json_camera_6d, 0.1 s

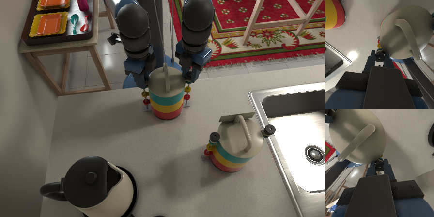R -65 -91 687, 2 51 86, -37 80 -47, 24. L 90 -110 693, 3 51 86, -76 -54 35, 26. Base. Camera 724, -3 -51 -86
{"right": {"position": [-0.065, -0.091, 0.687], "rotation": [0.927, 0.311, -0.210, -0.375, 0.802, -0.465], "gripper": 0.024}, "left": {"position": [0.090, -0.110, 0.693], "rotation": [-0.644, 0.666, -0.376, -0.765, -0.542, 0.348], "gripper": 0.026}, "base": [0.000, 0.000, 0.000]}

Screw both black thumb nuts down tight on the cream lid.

{"right": {"position": [-0.065, -0.091, 0.688], "rotation": [0.915, 0.336, -0.224, -0.403, 0.792, -0.458], "gripper": 0.014}, "left": {"position": [0.090, -0.109, 0.693], "rotation": [-0.645, 0.665, -0.376, -0.763, -0.543, 0.350], "gripper": 0.016}, "base": [0.000, 0.000, 0.000]}
